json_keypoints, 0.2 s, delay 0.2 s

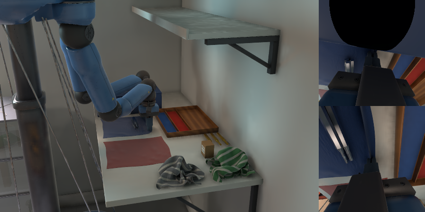R 412 114 13, 1 -1 -100, 100 -8 1, 2. L 428 275 13, 1 0 -100, 100 -8 1, 4. Base. Camera 9 -1374 709, 28 90 -35, 95 -30 -1
{"right": {"points": [411.5, 114.7, 133.3, 401.3, 114.9, 13.2, 423.6, 113.2, 13.4]}, "left": {"points": [427.1, 275.1, 133.2, 439.9, 274.3, 13.3, 415.7, 276.2, 13.2]}, "base": [0.0, 0.0, 0.000]}

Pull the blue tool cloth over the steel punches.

{"right": {"points": [411.9, 113.9, 131.0, 401.8, 113.7, 11.0, 421.8, 112.2, 11.0]}, "left": {"points": [427.9, 275.5, 130.9, 437.5, 274.5, 10.9, 417.6, 276.1, 11.0]}, "base": [-0.1, 0.0, 0.000]}
